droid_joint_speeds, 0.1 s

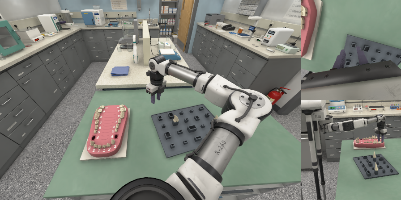R joints 58 104 -88 99 104 -89 0, 752 -67 160, 1 0 -100, 65 -76 0, 35. Torso joints 670. Base. Head -3 42. Camera 253 -5 609, 74 -5 -67, -6 -100 0

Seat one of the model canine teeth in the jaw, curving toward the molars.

[0.56, -0.12, 0.11, 0.04, -0.15, -0.12, -1.38, 0.68, -0.003, 0.000, 0.000, 0.00, 0.00, 0.00]
